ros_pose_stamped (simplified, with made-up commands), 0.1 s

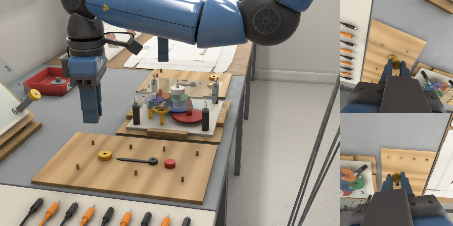R 516 -227 97, 0 0 -100, 25 -97 0, 24. L 555 197 100, 1 0 -100, 18 -98 0, 23. Base. Camera 231 913 440, 21 -89 -40, -97 -22 -1
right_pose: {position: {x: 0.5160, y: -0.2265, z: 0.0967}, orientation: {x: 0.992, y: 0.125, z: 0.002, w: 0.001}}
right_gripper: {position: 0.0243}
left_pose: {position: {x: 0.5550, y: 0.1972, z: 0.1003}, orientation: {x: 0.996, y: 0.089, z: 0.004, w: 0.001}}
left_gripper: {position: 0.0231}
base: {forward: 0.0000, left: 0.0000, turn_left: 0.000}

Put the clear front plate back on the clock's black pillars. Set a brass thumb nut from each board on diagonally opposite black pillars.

right_pose: {position: {x: 0.5157, y: -0.2095, z: 0.1094}, orientation: {x: 0.944, y: 0.329, z: -0.002, w: -0.001}}
right_gripper: {position: 0.0000}
left_pose: {position: {x: 0.5168, y: 0.1698, z: 0.1110}, orientation: {x: 0.957, y: 0.290, z: 0.000, w: -0.002}}
left_gripper: {position: 0.0001}
base: {forward: 0.0001, left: 0.0000, turn_left: 0.000}
